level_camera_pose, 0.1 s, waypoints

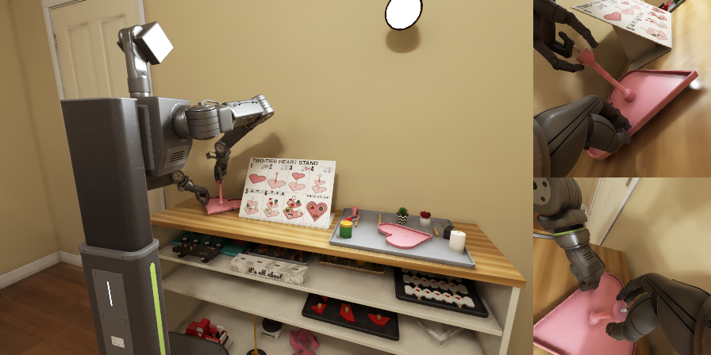R -247 317 1337, 7 99 -15, -41 16 90, 35, tips 13 15 105, 20 63 105, 5 63 105, -8 33 54, -18 33 47. L -335 439 1348, 17 98 10, -93 20 -33, 0, tips 11 -35 104, 21 -44 105, 5 -44 104, -9 -36 47, -18 -35 43. Base. Camera 463, 0 22 98, 100 2 0
R438579584507599485459516590035t500500500i500500500m500500500r500500500l500500500 L416610587517598510407520467000t500500500i500500500m500500500r500500500l500500500 B500500500

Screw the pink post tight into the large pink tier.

R438579585510599490429514569035t500501500l500500501 L416610587516598512408519467000t504465477i497509496m498522482
